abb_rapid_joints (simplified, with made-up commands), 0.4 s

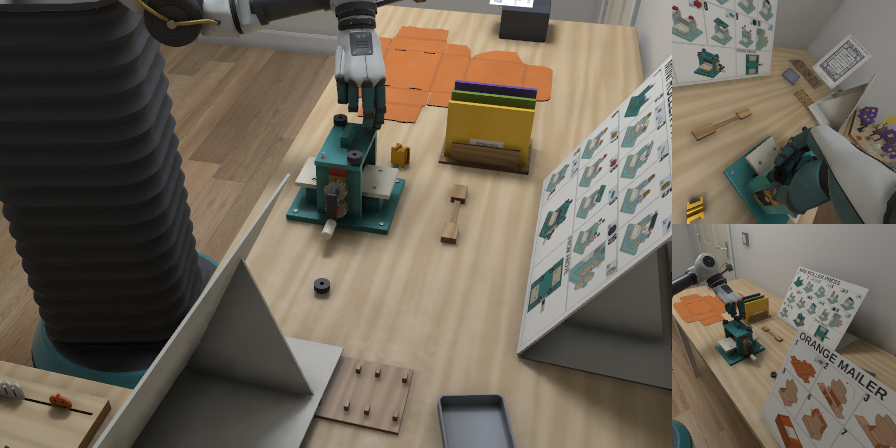R joints 40 -3 62 -39 -97 80, 569 -310 138, 1 1 -100, 8 -100 -1, 20, tips 16 29 125, 24 63 126, 6 65 125, -10 41 66, -22 39 59. Torso joints 428. Base. Camera 521 -1348 720, -1 79 -61, 100 0 -1
MoveAbsJ [40.1,-2.8,62.0,-39.0,-97.0,80.5], v10, fine, tool0;
g_MoveTo 20.4;
Set_thumb [15.5,28.7,124.6];
Set_index [24.1,63.5,125.9];
Set_middle [6.4,64.9,125.4];
Set_ring [-10.1,40.6,65.7];
Set_little [-21.6,38.7,59.3];
Set_torso [427.6];
Set_base [0.0,0.0,0.0];

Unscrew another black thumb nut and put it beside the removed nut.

MoveAbsJ [55.4,-2.4,33.7,-34.4,-107.1,116.0], v300, fine, tool0;
g_MoveTo 2.5;
Set_thumb [15.3,35.4,122.9];
Set_index [23.5,57.7,124.9];
Set_middle [6.4,61.1,125.0];
Set_ring [-10.2,40.6,65.7];
Set_little [-21.4,38.6,59.3];
Set_base [-0.1,0.0,0.0];
